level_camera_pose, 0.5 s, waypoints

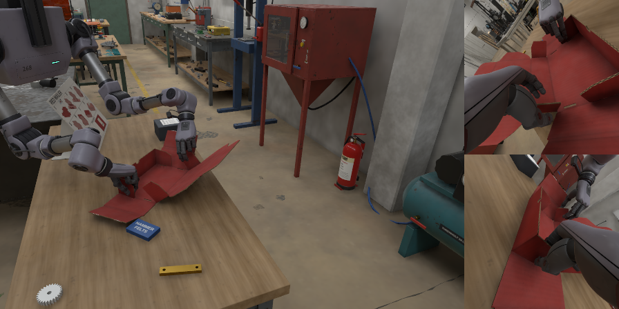R -357 638 962, 21 98 1, 57 -13 81, 0, tips 15 39 123, 21 49 125, 5 52 125, -12 43 56, -28 40 50. L -180 594 1157, 14 99 -5, 9 3 100, 43, tips 15 -18 124, 23 -76 125, 5 -76 125, -11 -40 66, -27 -38 60. Base. Camera 1447, 1 45 89, 100 -1 0
R411659490521598501557487581000t500500500i500500500m500500500r500500500l500500500 L455649539514599495509503600043t500500500i500500500m500500500r500500500l500500500 B500500500

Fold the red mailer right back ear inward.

R410661491522598501557487581000t512540477i498476486m500478484l500499501 L456648539514599496509503600027t500492500i500508500m500508500
